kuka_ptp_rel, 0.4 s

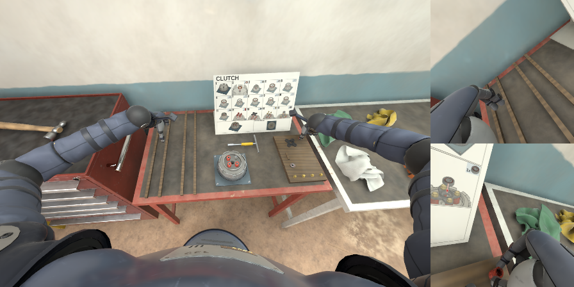R joints 74 43 -109 64 47 -47 87, 657 -404 842, 0 0 -100, 81 -59 0, 4, tips 15 32 124, 16 59 126, 7 44 67, -10 40 59, -21 40 54. L joints 45 54 -59 106 33 -68 60, 560 277 928, 0 0 -100, -99 -15 0, 84, tips 15 3 125, 24 -97 126, 6 -97 125, -10 -40 66, -22 -39 60. Torso joints 775. Base. Camera 123 6 1476, 58 5 -82, 8 -100 0

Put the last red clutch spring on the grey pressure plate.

R: PTP_REL {A1 2.00, A2 1.87, A3 0.71, A4 3.68, A5 0.24, A6 -2.61, A7 -0.59}
R: GRIP(0.2)
R: SET_middle({middle_x 0.0, middle_y 0.1, middle_z -2.3})
R: SET_ring({ring_x 0.1, ring_y 0.6, ring_z -1.0})
R: SET_little({little_x -0.7, little_y 0.9, little_z -2.4})
L: GRIP(84.0)
